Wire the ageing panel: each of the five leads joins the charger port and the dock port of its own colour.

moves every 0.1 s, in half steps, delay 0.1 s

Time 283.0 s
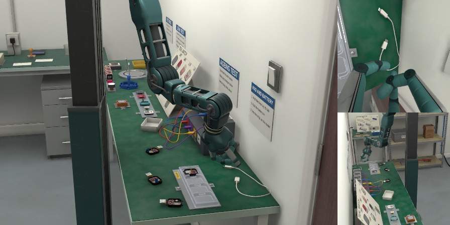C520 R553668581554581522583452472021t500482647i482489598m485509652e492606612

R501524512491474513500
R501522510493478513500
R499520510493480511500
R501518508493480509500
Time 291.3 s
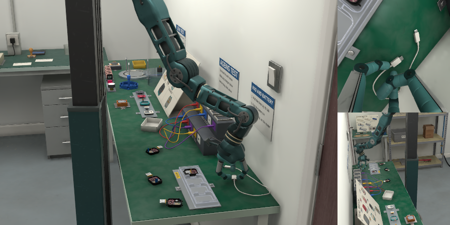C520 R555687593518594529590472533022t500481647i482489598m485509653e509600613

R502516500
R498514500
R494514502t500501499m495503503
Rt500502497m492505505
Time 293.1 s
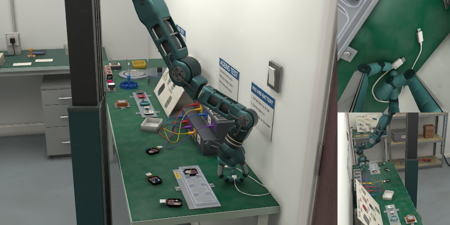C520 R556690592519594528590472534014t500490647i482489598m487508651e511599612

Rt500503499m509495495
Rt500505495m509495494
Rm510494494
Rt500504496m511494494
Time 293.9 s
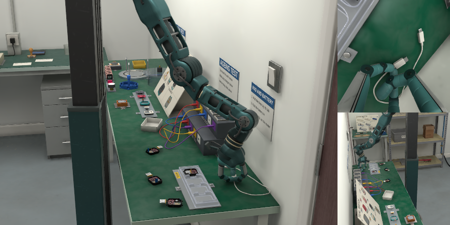C520 R556690593518594529590472533007t500492646i482489598m494503647e512598611

hold
R498496502
R498492502
R500484500
R500476498
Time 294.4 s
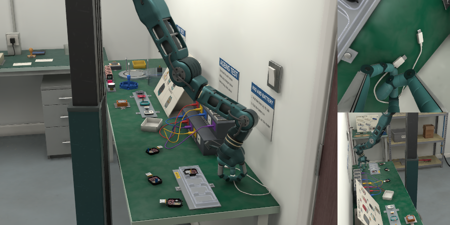C520 R555690593518594529590473533006t500492646i482489598m495503648e511599612

R500468500
R500464500
R500466500
R500472500
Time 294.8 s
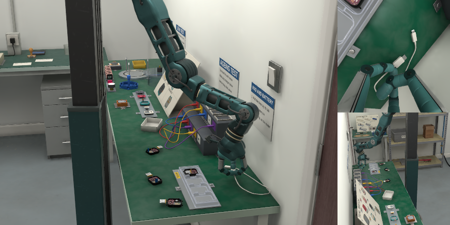C520 R555683593518594529590472533006t500492646i482489598m495503648e507601614

R500484500
hold
R500500500
hold
hold
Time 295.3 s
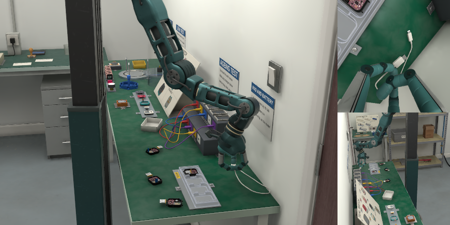C520 R555679593518594529590472533006t500492646i482489598m495503648e506602615

R496490506503490490500
R493480511504478478500
R491472515506474472500
R491468517506474472500
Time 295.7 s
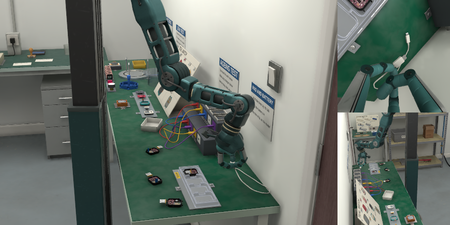C520 R555676594525591533583463542006t500492646i482489598m495503648e501604617

R489462519506474474500
R490458523506474474500
R492452527508474473500
R490448529508474473500
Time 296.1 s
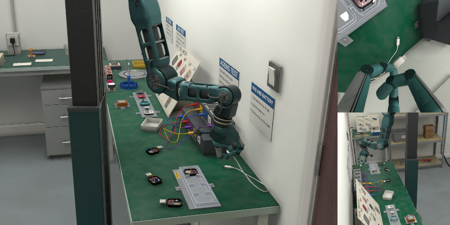C520 R553667599535583543564445554006t500492646i482489598m495503648e491608622

R488446529506476472500
R488444531506476472500
R488442531506474474500
R488442531506474474500
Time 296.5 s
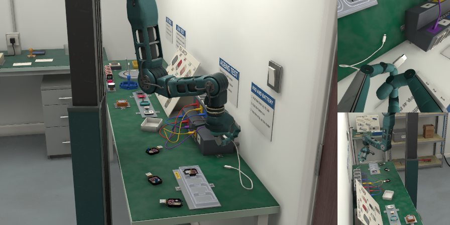C520 R551655606542573554540432561006t500492646i482489598m495503648e483610626

R490442531504474474500
R490442531504474474500
R490440533506474472500
R490442531506474472500
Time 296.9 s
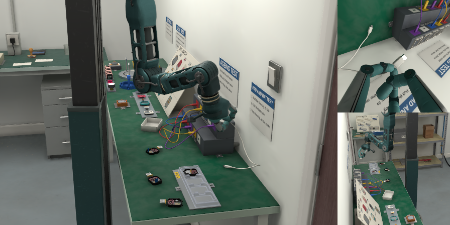C520 R548642613544563564513425564006t500492646i482489598m495503648e479611629

R490442531504474472500
R490442531504474474500
R492442531504474474500
R492442531504474474500
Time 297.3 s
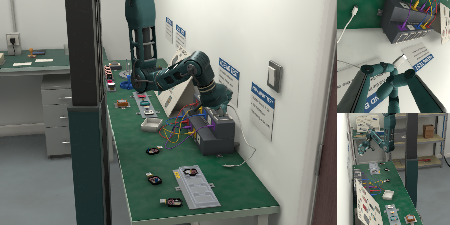C520 R546629620542552574485423562006t500492646i482489598m495503648e476611631

R492444531504474474500
R492446529504474474500
R494448528504472474500
R494450526502472474500
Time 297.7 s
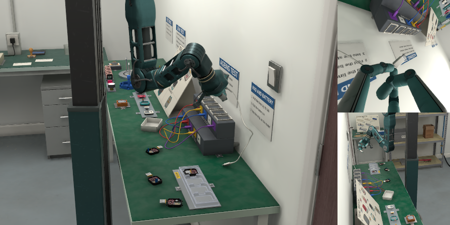C520 R544616627536542583459427555006t500492646i482489598m495503648e476611631

R496456522502472474500
R495460518502472474500
R497466516500472474500
R497472514498474476500
